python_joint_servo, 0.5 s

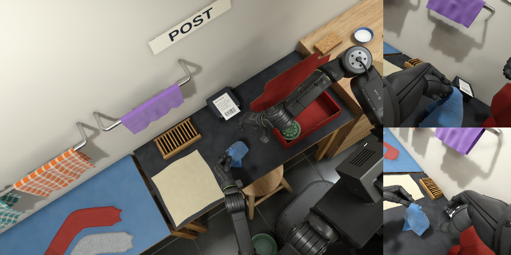R joints 113 22 -99 111 71 -64 89, 482 59 249, -1 21 -98, 98 21 3, 29, tips 13 19 104, 18 60 105, 4 60 105, -11 61 102, -23 62 92. L joints -4 43 -7 129 -142 30 -97, 492 166 153, 39 -87 -29, -92 -39 -7, 0, tips 12 -35 106, 18 -44 106, 2 -41 106, -11 -38 102, -24 -40 92. Torso joints 658. Base. Camera 138 340 1502, 38 -10 -92, -67 -72 -19
right.servo_j([1.968, 0.383, -1.733, 1.945, 1.244, -1.126, 1.560])
right.gripper.move(0.029)
right.move_thumb(0.013, 0.019, 0.104)
right.move_index(0.018, 0.060, 0.105)
right.move_middle(0.004, 0.060, 0.105)
right.move_ring(-0.011, 0.061, 0.102)
right.move_little(-0.023, 0.062, 0.092)
left.servo_j([-0.071, 0.753, -0.129, 2.246, -2.484, 0.530, -1.688])
left.gripper.move(0.000)
left.move_thumb(0.012, -0.035, 0.106)
left.move_index(0.018, -0.044, 0.106)
left.move_middle(0.002, -0.041, 0.106)
left.move_ring(-0.011, -0.038, 0.102)
left.move_little(-0.024, -0.040, 0.092)
torso.move(0.658)
base.move(0.000, 0.000, 0.000)

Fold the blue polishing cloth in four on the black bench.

right.servo_j([1.880, 0.525, -1.736, 2.107, 1.062, -1.065, 1.796])
right.gripper.move(0.041)
right.move_thumb(0.013, 0.012, 0.104)
right.move_index(0.018, 0.067, 0.105)
right.move_middle(0.004, 0.067, 0.105)
right.move_ring(-0.011, 0.068, 0.102)
right.move_little(-0.023, 0.069, 0.091)
left.servo_j([0.148, 1.017, -0.188, 2.301, -2.357, 0.682, -1.797])
left.move_thumb(0.015, -0.064, 0.093)
left.move_index(0.016, -0.026, 0.099)
left.move_middle(0.004, -0.034, 0.103)
left.move_ring(-0.011, -0.039, 0.102)
left.move_little(-0.023, -0.040, 0.092)
